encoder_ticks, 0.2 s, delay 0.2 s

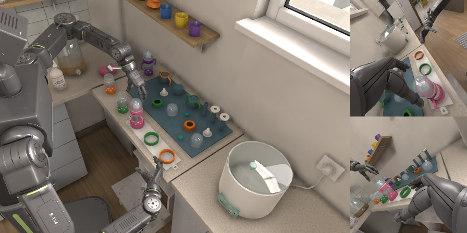R joints 13 45 -37 91 138 -46 -16, 436 -111 90, -34 93 -13, 94 35 0, 76, tips 13 -5 104, 18 84 106, 3 84 106, -10 84 102, -23 82 89. L joints 100 68 -105 118 98 -48 -11, 460 194 208, -3 0 -100, -54 84 2, 80, tips 13 8 104, 20 -86 105, 5 -85 105, -8 -34 53, -18 -33 49. Torso joints 823. Base. Camera 315 -732 1028, 24 65 -72, 95 -30 5
2196,2564,1632,3087,3622,1521,1865,76,13,-5,104,18,84,106,3,84,106,-10,84,102,-23,82,89,3186,2819,855,3391,3164,1504,1927,80,13,8,104,20,-86,105,5,-85,105,-8,-34,53,-18,-33,49,823,0,0,2048

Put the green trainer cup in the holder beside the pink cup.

2197,2562,1633,3083,3623,1518,1864,76,13,-6,105,18,84,105,3,83,106,-10,84,102,-23,83,89,3185,2815,855,3388,3164,1504,1928,80,13,7,104,20,-86,106,5,-85,105,-8,-34,56,-18,-33,49,823,2,-2,2029
